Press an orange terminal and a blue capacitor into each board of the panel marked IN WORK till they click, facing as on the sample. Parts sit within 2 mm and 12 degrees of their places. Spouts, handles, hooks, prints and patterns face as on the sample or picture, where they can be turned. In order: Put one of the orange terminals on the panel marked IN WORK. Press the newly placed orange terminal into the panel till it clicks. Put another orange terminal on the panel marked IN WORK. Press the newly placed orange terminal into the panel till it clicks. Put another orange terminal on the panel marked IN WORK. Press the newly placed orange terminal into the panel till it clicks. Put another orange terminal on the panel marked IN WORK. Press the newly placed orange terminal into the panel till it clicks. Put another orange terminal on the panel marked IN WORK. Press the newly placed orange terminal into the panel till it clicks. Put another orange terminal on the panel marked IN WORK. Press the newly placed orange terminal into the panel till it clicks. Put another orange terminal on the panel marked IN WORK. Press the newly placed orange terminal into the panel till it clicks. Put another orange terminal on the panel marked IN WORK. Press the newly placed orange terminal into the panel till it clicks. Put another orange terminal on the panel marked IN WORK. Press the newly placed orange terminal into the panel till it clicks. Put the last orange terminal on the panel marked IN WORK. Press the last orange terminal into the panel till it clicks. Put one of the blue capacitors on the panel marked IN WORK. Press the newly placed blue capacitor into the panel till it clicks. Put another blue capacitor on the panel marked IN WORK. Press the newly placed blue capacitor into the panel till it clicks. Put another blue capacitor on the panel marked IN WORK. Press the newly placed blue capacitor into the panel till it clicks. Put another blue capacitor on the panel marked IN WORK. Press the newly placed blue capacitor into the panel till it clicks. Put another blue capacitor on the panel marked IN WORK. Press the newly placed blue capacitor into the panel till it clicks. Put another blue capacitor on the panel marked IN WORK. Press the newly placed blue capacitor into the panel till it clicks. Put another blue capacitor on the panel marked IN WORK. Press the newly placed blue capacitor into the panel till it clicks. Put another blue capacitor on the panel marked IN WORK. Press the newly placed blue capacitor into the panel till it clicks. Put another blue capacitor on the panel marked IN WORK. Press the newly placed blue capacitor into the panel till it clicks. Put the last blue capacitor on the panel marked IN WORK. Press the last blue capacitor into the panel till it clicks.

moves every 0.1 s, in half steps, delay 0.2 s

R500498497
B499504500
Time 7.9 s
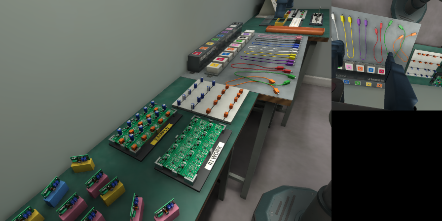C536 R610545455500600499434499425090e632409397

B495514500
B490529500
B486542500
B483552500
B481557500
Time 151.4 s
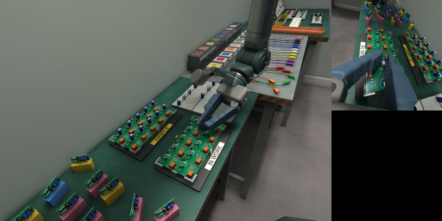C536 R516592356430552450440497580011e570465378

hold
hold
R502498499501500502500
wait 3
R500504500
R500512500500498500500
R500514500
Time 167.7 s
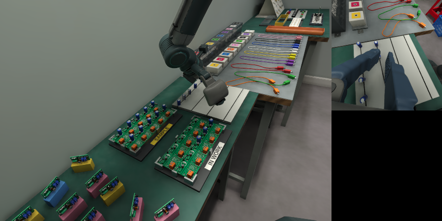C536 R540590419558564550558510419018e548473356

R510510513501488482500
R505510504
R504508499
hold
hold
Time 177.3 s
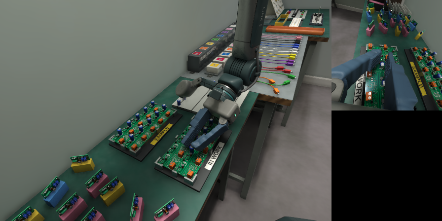C536 R505591338432552448438497578015e557464365

R509512498
R502520496
R500528497
R499532496
R498530494502500496500
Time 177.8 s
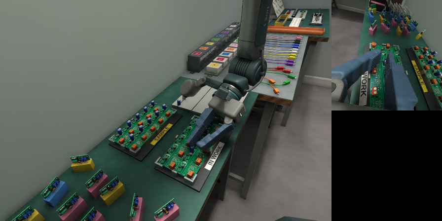C536 R507592338431550448438496578015e558466366

R499522496
R500508497
R500502497
hold
hold
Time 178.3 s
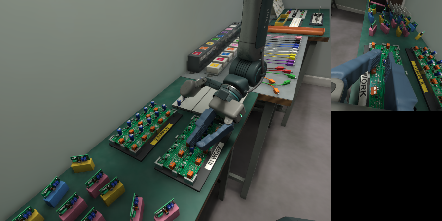C536 R507592338432550447437496578015e558465366

R503490498
R502480499502500499503
R501482502504498499500
R504494505510494500500
R503500518523484501500
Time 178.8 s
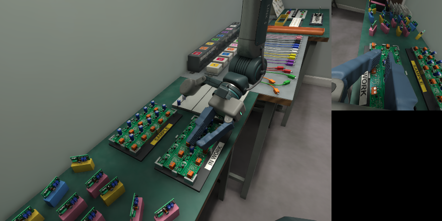C536 R507590339432552448437496578015e559462365

R505500531538472497500
R506500542550458498500
R507502550559448496500
R506504555560442493500
R507502557556436491500
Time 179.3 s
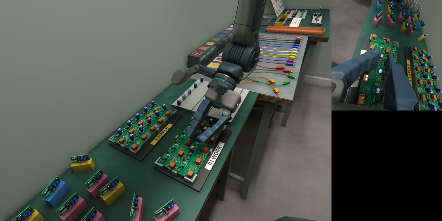C536 R508591347448571453418474551018e561453362

R506502558553432491500
R506500558550430490500
R506500555543430488500
R506500555539428486500
R507500557537424483500
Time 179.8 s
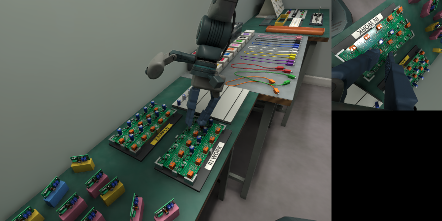C536 R510592360477592468405472488018e559448355

R509500556535424479500
R508498554531424477500
R510500554527422475500
R510498554524422472500
R512498556523424468500
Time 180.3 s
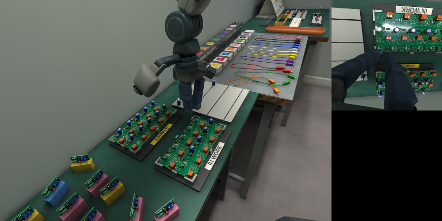C536 R512592376511599496440503420018e554451350

R509498556520426463500
R510498557517426460500
R510496557516426458500
R512496556516428454500
R510496554515432449500
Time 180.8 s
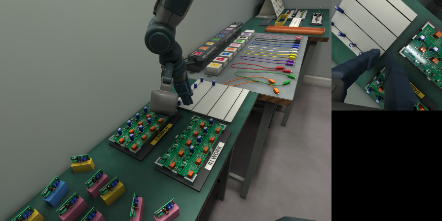C536 R513592390532592524501525403018e547461346

R509496556514436445500
R510494557512440442500
R510494554510444440500
R510498547508454444500
R509504536507464452500
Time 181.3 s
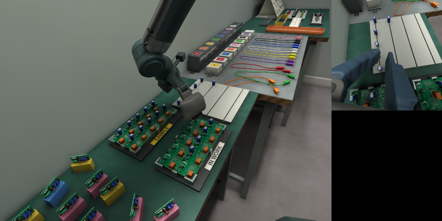C536 R514590407546566559569514429018e541475343

R508508524505478466500
R507510512504490482500
R505510504
R504508499
R503502500500500500500
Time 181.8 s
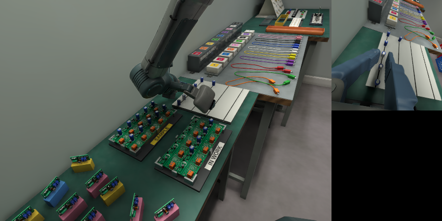C536 R515592413550552569582496443018e539487343

hold
hold
hold
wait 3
R502512499500494500500
R502524499500490500500
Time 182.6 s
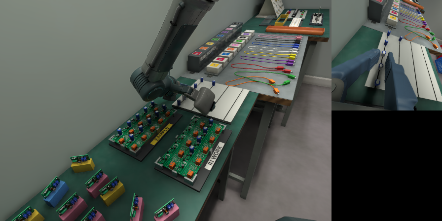C536 R515593413550552569582496443018e539487343

R502524499
R500512503
R500504503
R501500502500500500482
hold
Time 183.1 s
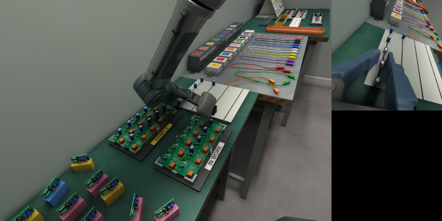C536 R515598413547551572585496447018e539491343

hold
hold
R503496500
hold
R503494500
